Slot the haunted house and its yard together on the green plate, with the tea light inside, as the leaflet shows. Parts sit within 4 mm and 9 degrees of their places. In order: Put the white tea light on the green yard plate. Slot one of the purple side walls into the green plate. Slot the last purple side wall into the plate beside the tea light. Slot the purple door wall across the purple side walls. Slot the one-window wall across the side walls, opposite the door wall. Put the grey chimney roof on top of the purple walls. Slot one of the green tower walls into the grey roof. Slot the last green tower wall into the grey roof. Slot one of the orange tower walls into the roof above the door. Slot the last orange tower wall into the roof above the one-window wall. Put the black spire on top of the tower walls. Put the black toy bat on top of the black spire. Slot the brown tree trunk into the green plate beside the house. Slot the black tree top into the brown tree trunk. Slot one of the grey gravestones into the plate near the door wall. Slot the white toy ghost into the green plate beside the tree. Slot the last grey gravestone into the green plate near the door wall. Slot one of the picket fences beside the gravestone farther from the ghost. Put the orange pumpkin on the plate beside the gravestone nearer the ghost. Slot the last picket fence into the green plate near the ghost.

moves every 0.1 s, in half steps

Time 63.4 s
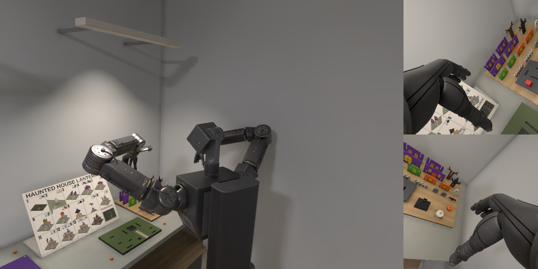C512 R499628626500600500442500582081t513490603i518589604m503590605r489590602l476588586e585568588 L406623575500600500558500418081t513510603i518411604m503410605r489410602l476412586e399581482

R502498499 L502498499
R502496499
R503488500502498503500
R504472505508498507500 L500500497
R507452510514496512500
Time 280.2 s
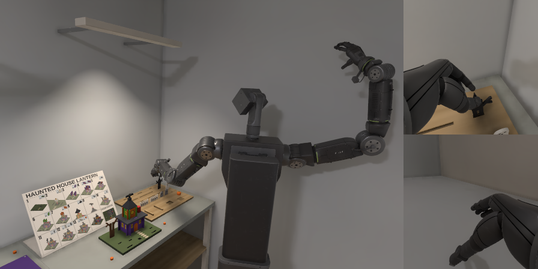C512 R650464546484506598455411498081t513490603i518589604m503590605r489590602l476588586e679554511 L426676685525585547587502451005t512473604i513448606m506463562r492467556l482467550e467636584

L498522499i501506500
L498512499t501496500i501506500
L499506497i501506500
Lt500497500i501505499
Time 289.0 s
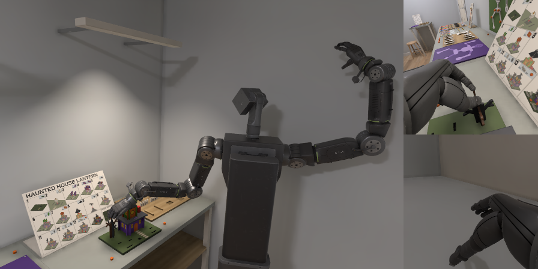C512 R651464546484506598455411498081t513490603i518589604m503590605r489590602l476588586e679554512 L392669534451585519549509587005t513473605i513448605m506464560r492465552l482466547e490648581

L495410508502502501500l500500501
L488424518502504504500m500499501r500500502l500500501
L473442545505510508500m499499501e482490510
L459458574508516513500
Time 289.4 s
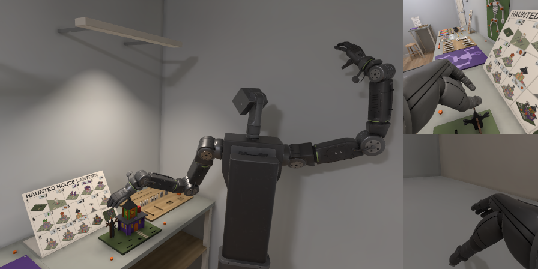C512 R651464546484506598455411498081t513490603i518589604m503590605r489590602l476588586e679554512 L391657536450584521550509586005t513473605i513447605m506464561r492465554l481466548e486646583

L450474599511524517500r500501501l501501501
L446488615511528519500
L448500624510530521500
L452508629510532521500
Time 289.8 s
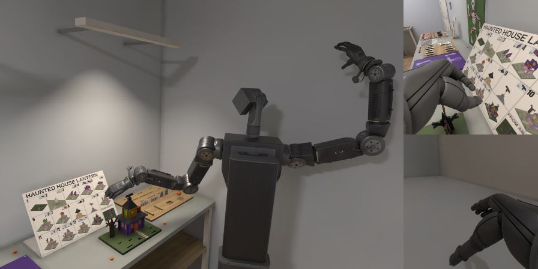C512 R650464546484506598455411498081t513490603i518589604m503590605r489590602l476588586e679554511 L382652555446577534562510578006t513473605i513447605m505463562r492466555l482467550e486645586

L460514631507534522500
L466518633506538520500
L477524635502540518500
L485528636501542517500
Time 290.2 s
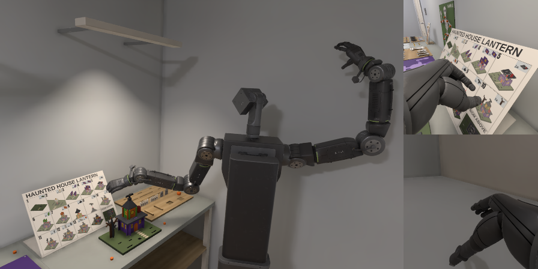C512 R650464546484506598455411498081t513490603i518589604m503590605r489590602l476588586e679554512 L375655578446569547575515564006t513473605i513447605m505463562r492466555l482467550e489646586

L498530635497542515500
L511534634496544514500
L525536631493546510500
L537538627491548506500
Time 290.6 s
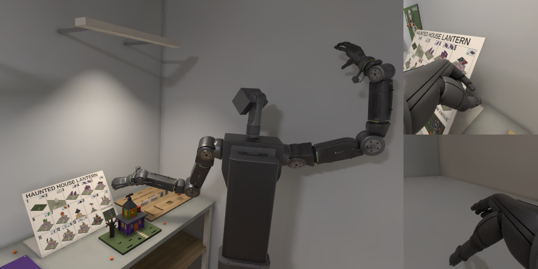C512 R650464546484506598455411498081t513490603i518589604m503590605r489590602l476588586e679554511 L376659598452567557586522546006t513473605i513447605m505463562r492466555l482467550e491648582

L550540621488548504500
L562542614487548501500
L573542607487548498500
L582540601484548495500
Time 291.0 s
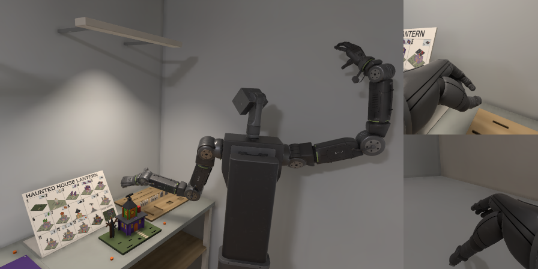C512 R650464546484506598455411498081t513490603i518589604m503590605r489590602l476588586e679554511 L386666621469571563595527517006t513473605i513447605m505463562r492466555l482467550e493651577

L591542595484546492500
L598542588483546489500
L604542579484546487500
L608542575484544485500
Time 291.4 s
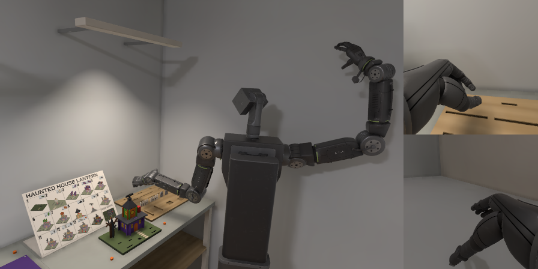C512 R651464546484506598455411498081t513490603i518589604m503590605r489590602l476588586e679554511 L402673636489578561597522489006t513473605i513447605m505463562r492466555l482467550e496652574

L613542569485544483500
L614540562485542483500
L614542555486540481500
L607540548488536482500
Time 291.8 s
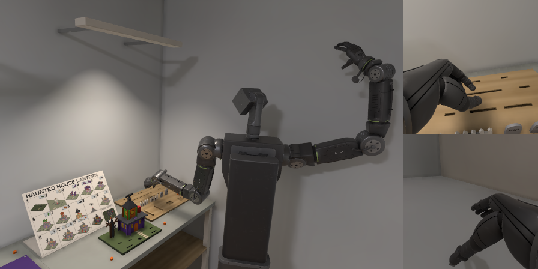C512 R651464546484506598455411498081t513490603i518589604m503590605r489590602l476588586e679554511 L420679646508583555594513467006t513473605i513447605m505463562r492466555l482467550e500653573

L586538537489528483500
L563532524494520487500
L535522513497512491500
hold
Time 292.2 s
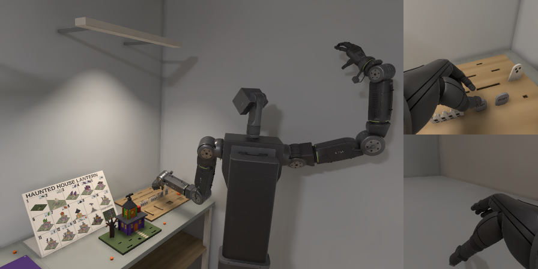C512 R651464546484506598455411498081t513490603i518589604m503590605r489590602l476588586e679554511 L435685653524584548588503452006t513473605i513447605m505463562r492466555l482467550e502653573

hold
hold
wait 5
L498506496
L498514496501500503500
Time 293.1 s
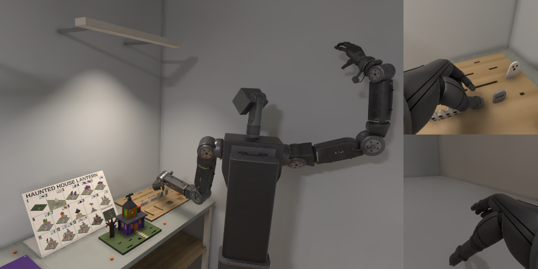C512 R651464546484506598455411498081t513490603i518589604m503590605r489590602l476588586e679554511 L435686653525584547587501452006t513473605i513447605m505463562r492466555l482467550e502653573

L497524498
L498530499t500496500i500503500
L498528499t499494500i500505500
L498522499
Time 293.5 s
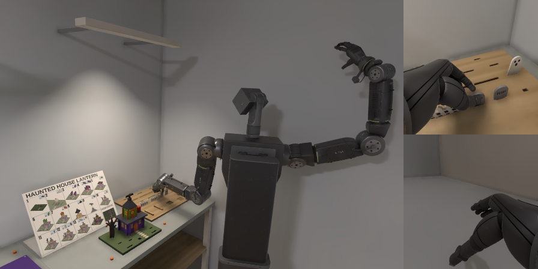C512 R651464546484506598455411498081t513490603i518589604m503590605r489590602l476588586e679554511 L435690653524585548587503451002t513471605i513449605m505463562r492466555l482467550e502654572

Lt500494500i501505500
L498506499t500494500i501505500
Li500505500
Lt500496498i500504498
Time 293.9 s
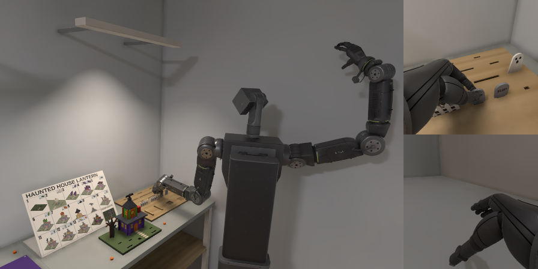C512 R651464546484506598455411498081t513490603i518589604m503590605r489590602l476588586e679554512 L435692652524585548587503452000t512466606i514453606m505463562r492466555l482467550e501654572

L498500499t501493497i501507497m501500498r500500498l500500499
L499496497m501500497l500500498
L501480496t501491498i502509498r500500497
L503462488m500500497l500500498
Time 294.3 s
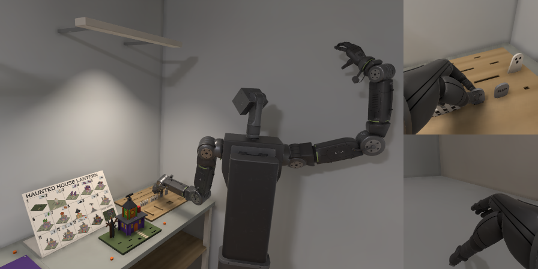C512 R651464546484506598455411498081t513490603i518589604m503590605r489590602l476588586e679554512 L435691652524585548587503452000t513466605i514453606m506463559r492466554l482467548e502654572

L513448465m500500497r500500498l500500498
L523442436e515518436
L531444408t501491497i500509497m500500498r500500498l500499498e506522392
L537448388e492520354
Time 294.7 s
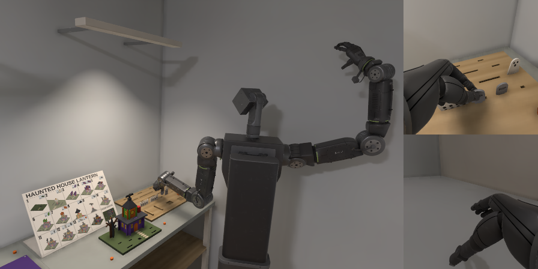C512 R651464546484506598455411498081t513490603i518589604m503590605r489590602l476588586e679554511 L437683646523585548588503452000t512466605i515454606m506463557r492466552l482467546e504656563

L537454376501502498500e485508333
L536460368e476492320
L530466367r500499499e469472313
L523470365e463450307
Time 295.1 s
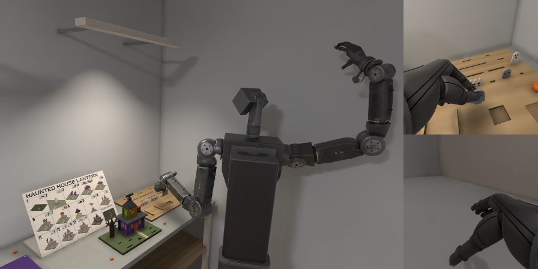C512 R651464546484506598455411498081t513490603i518589604m503590605r489590602l476588586e679554512 L443676625523585548588503452000t512466605i513454606m506463556r492466550l482466545e502656535

L516472362e459426306
L509474361e462404313
L501478360501502498500e479394334
L492480361e491382353
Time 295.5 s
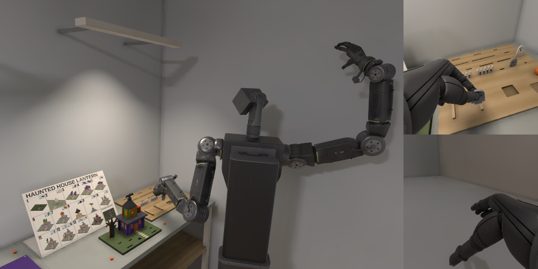C512 R651464545484506598455411498081t513490603i518589604m503590605r489590602l476588586e679554511 L446671599524585548587503451000t512466605i513454606m506463556r492465550l482466545e496643504

L482484362e491368368
L474486364500502500500
L464490365e498370408
L456492366e522408440
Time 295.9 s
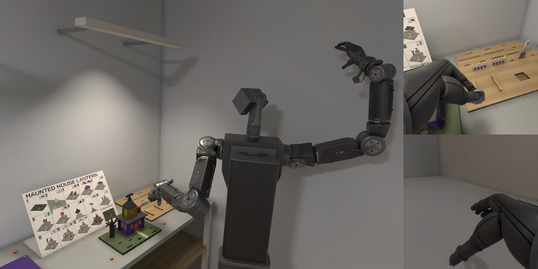C512 R651464545484506598455411498081t513490603i518589604m503590605r489590602l476588586e679554511 L443668579524584548587503450000t512466605i513454606m506463556r492465550l482466545e496621484

L447494368e538450467
L441498374e539478485
L436504378e520492494
L432510382e501496498
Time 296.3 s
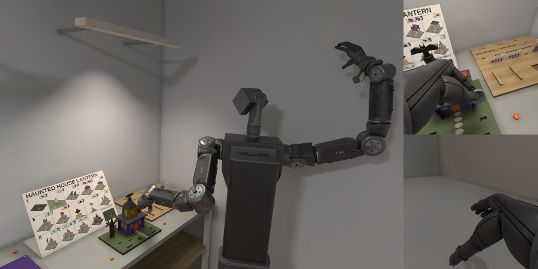C512 R651464545484506598455411498081t513490603i518589604m503590605r489590602l476588586e679554511 L433668554524585548587503451000t512466605i513454606m506463556r492465550l482466545e501614480

L427520385e478496500
L423528390502502501500e462496504
L427538407
L438550426e462538525
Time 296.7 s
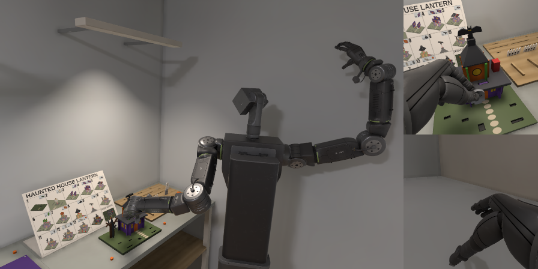C512 R651464545483506598455411498081t513490603i518589604m503590605r489590602l476588586e679554512 L421672535525584549586504450000t512466605i513454606m506463556r492465550l482466545e496614480

L458566454e478564541
L478578479e488570545
L493578493
L499568502
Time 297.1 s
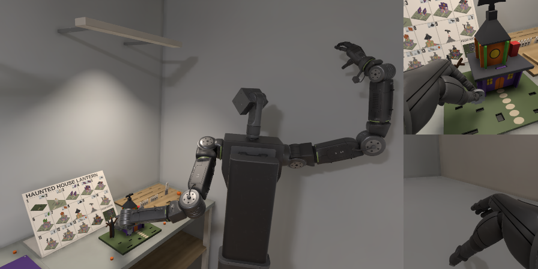C512 R650464545484506598455411498081t513490603i518589604m503590605r489590602l476588586e679554512 L415683528524584549586504450000t512466605i513454606m506463556r492465550l482466545e493625487

L501544503
L501522503
hold
Lt503491497
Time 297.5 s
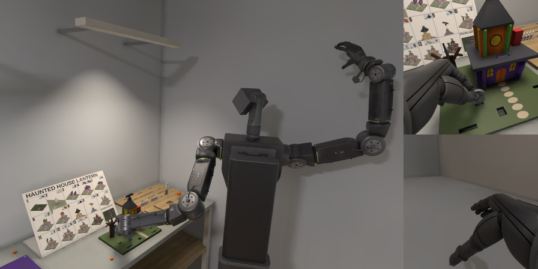C512 R650464545484506598455411498081t513490603i518589604m503590605r489590602l476588586e679554511 L415689528524584548586504450000t512466605i513454606m506463556r492465550l482466545e492627489

hold
hold
hold
hold
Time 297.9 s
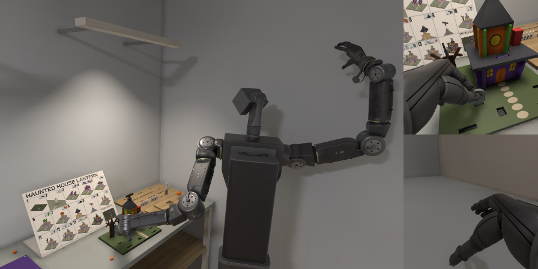C512 R651464545484506598455411498081t513490603i518589604m503590605r489590602l476588586e679554511 L415689528524584548586504450000t513466605i513454606m506463556r492465550l482466545e492627489

L499500504
hold
hold
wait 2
L499506502499498502500
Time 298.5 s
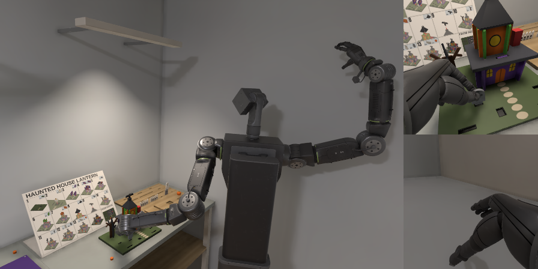C512 R651464545484506598455411498081t513490603i518589604m503590605r489590602l476588586e679554511 L415689529524584548586504450000t513466605i513454606m506463556r492465550l482466545e492627489

L498510503
L499514504499498502500
L499516504
L501516503
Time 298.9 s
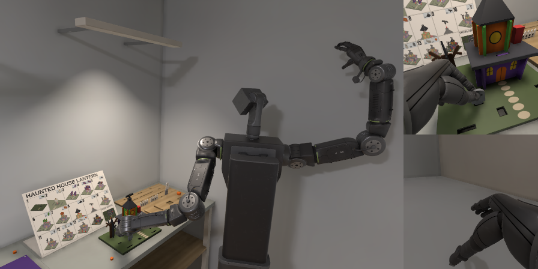C512 R651464545484506598455411498081t513490603i518589604m503590605r489590602l476588586e679554511 L415691529523585548587505451000t513466605i513454606m506463556r492465550l482466545e492629490

L499514502
L499510502t501491497
hold
hold
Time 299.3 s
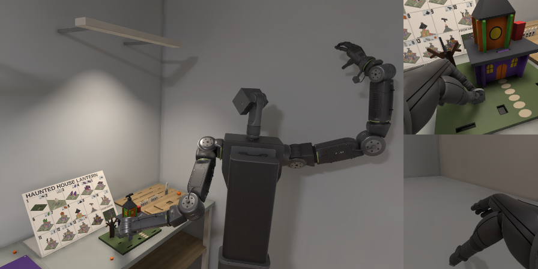C512 R651464545484506598455411498081t513490603i518589604m503590605r489590602l476588586e679554511 L415692529523585548587505451000t513466605i513454606m506463556r492465550l482466545e492629491

hold
hold
Lt500496499i501504499
L499500502t499500500i500501500
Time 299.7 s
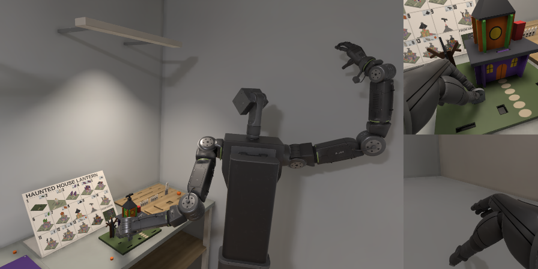C512 R651464545484506598455411498081t513490603i518589604m503590605r489590602l476588586e679554511 L415692529523585548587505451000t513466605i513453606m506463556r492465550l482466545e492629491

Lt500501500i500499500
Lt500502500i500499500
Lt500502500i499498500
L501498503t500502500i499496500
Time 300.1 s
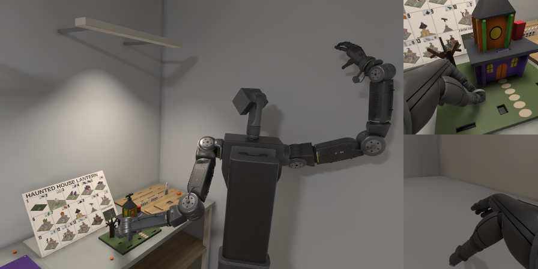C512 R651464545484506598455411498081t513490603i518589604m503590605r489590602l476588586e679554511 L415692529523585548587505451000t513469606i514454606m506463556r492465550l482466545e492629491

L501496503t500507499i498487500m500500502r500500502l500500501
L499490502t500507498i498486499m500500504r500501504l501501502
L499474502t500504499i500494498m500500505l501502503
L499456502i500500499m500500504r500501504
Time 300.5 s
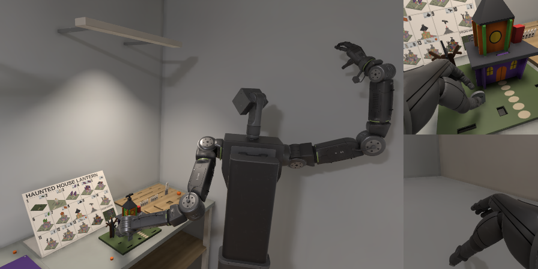C512 R650464545484506598455411498081t513490603i518589604m503590605r489590602l476588586e679554511 L415690529523585548587505451009t513475604i513444605m506463560r492466553l483467547e493628490

L499436502t500499500i501504500r500500502l500501502
L501424503i500503500m500500502
L510428514e513452465
L523442527500500500500r500500501l500500501e517446463
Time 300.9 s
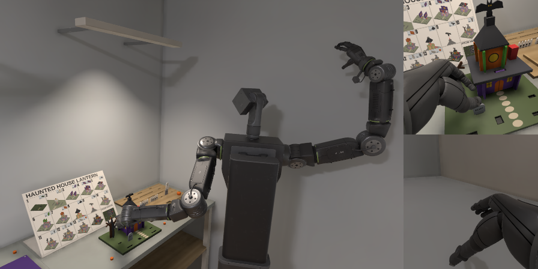C512 R651464545484506598455411498081t513490603i518589604m503590605r489590602l476588586e679554511 L416678530523585548587505451007t513474604i513447605m506463562r492466555l482468549e494622485

L544458550499500502500e521438461
L563470572497500501500l500499501e534454470
L580478590496500502500e545474482
L586482603e548494493
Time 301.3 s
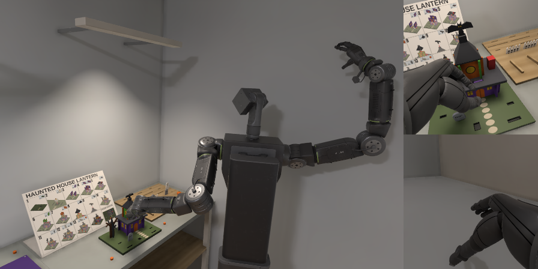C512 R650464545484506598455411498081t513490603i518589604m503590605r489590602l476588586e679554511 L425673539522586546587504451006t513474604i513447605m506463562r492466556l482467550e499614480

L586484611496500502500e537502498
L582488616496500502500e522508503
L578490622496500502500e506518509
L572492623496500502500e496532517
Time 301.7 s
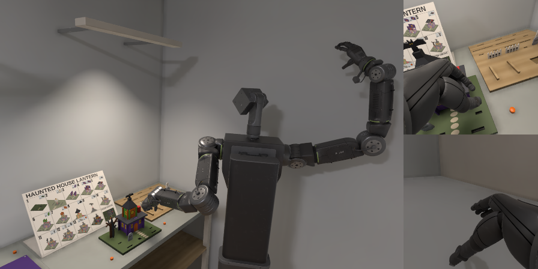C512 R651464545484506598455411498081t513490603i518589604m503590605r489590602l476588586e679554511 L441671560520588543587504451006t513474604i513447605m506463562r492466556l482467550e504615480

L565494628496500502500e486550529
L559494629495500504500e476564541
L551496634495500504500e461572553
L546498635495500504500e448576566
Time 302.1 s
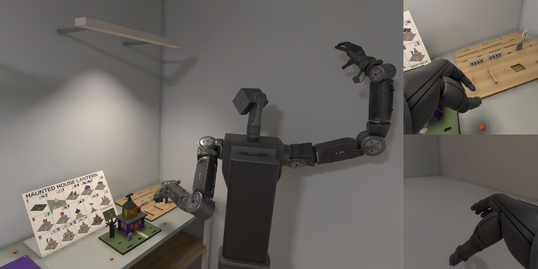C512 R651464545484506598455411498081t513490603i518589604m503590605r489590602l476588586e679554511 L451671582519589540587504450006t513474604i513447605m506463562r492466556l482467550e501625486

L538498637495500504500e447588585
L530500637494500506500e442588601
L524500640494500506500e421574611
L515502641494500506500e412562621
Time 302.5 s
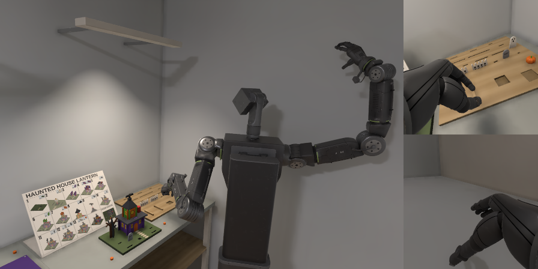C512 R651464545484506598455411498081t513490603i518589604m503590605r489590602l476588586e679554511 L457671602517591538587504450006t513474604i513447605m506463562r492466556l482467550e491640502

L508504641495498504500e423556633
L501504641493498503500
L494506642493500503500
L489506641493500503500
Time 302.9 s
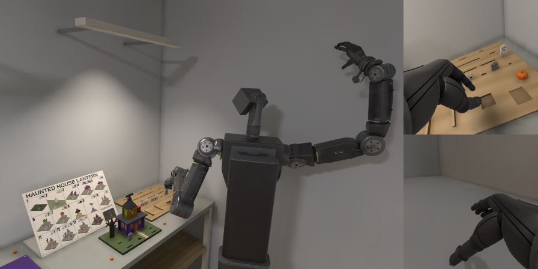C512 R651464546484506598455411498081t513490603i518589604m503590605r489590602l476588586e679554511 L457672629515593534587504451006t513474604i513447605m506463562r492466556l482467550e480649525

L482508641495500504500
L476510640495500504500
L468512637495500504500e476492640
L463514634495500504500
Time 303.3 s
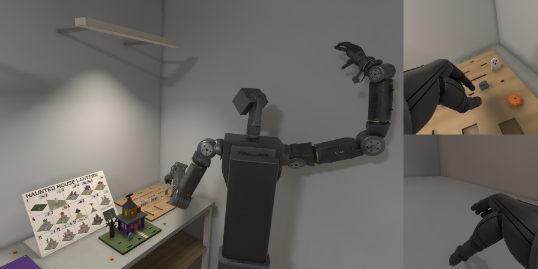C512 R651464546484506598455411498081t513490603i518589604m503590605r489590602l476588586e679554511 L453674652513594531587504451006t513474604i513447605m506463562r492466556l482467550e476651550

L457516632495500504500
L452518629
L452522621496502502500
L452528610496502502500
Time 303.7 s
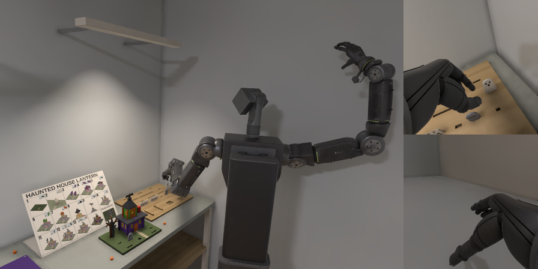C512 R651464546484506598455411498081t513490603i518589604m503590605r489590602l476588586e679554511 L445677674511596527587504450006t513474604i513447605m506463562r492466556l482467550e474646573

L462530585
L474530559499500502500
L485522531
hold
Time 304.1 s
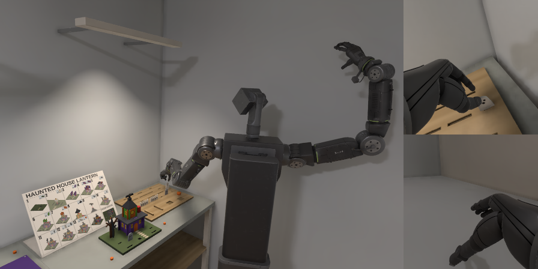C512 R651464546484506598455411498081t513490603i518589604m503590605r489590602l476588586e679554512 L440682684510596526587504450006t513474604i513447605m506463562r492466556l482467550e474639587

hold
hold
L501502498
hold
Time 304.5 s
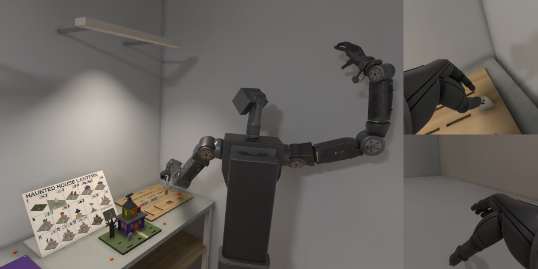C512 R651464546484506598455411498081t513490603i518589604m503590605r489590602l476588586e679554511 L441682684510596526587504450006t513474604i513447605m506463562r492466556l482467550e475639587

L501504498
L499512497
L501522496
L501530496
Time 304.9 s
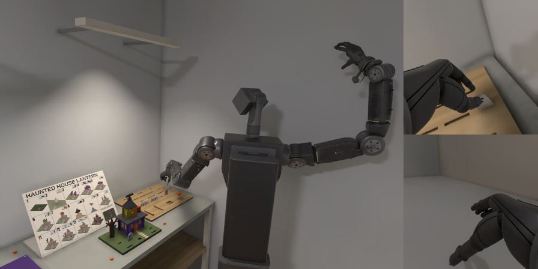C512 R651464546484506598455411498081t513490603i518589604m503590605r489590602l476588586e679554512 L441685684510596526587504450006t513474604i513447605m506463562r492466556l482467550e475639587

L501530496t500496500i501504500
L499526497
L499516497t500496500i501504500
L499508497t499496500i500504500
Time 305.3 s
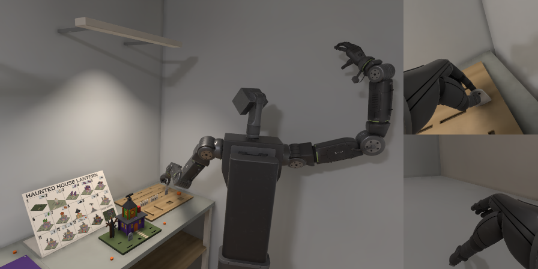C512 R651464546484506598455411498081t513490603i518589604m503590605r489590602l476588586e679554512 L441689684510596527587504450000t513470604i514451605m506463562r492466556l482467550e476639587

Lt500496500i500504500
Lt500496500i500504500
Lt500496500i500505500
L498498499t500498499i500503499
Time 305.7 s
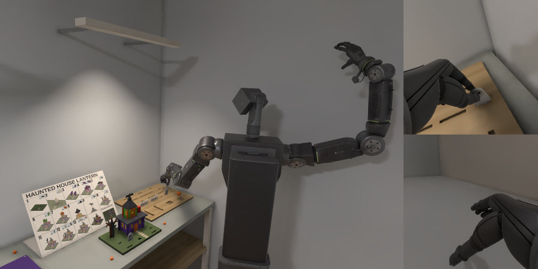C512 R651464546484506598455411498081t513490603i518589604m503590605r489590602l476588586e679554512 L441689684510596527587504450000t513468605i513454606m506463562r492466556l482467550e476640587

L498496499t500495498i501506497m500500498r500500498l500500498
Lm500500497
Lt501492498i501507498r500500497
Lm500500497l500500498
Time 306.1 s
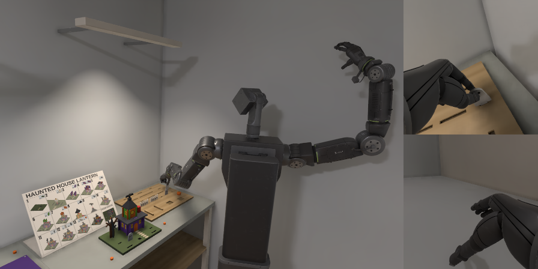C512 R651464546484506598455411498081t513490603i518589604m503590605r489590602l476588586e679554512 L441689684510596526587504450000t513467604i514455605m506463560r492466554l482467548e476639587

Lm500500497r500500498
Lr500500498l501500498
hold
Lm500500498r499499498l500499499
L501498496
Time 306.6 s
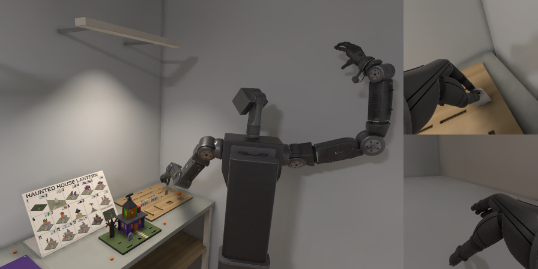C512 R651464546484506598455411498081t513490603i518589604m503590605r489590602l476588586e679554512 L441689684510596527587504450000t513467605i514455606m506463556r492466551l482467546e476639587

hold
hold
hold
L499480494
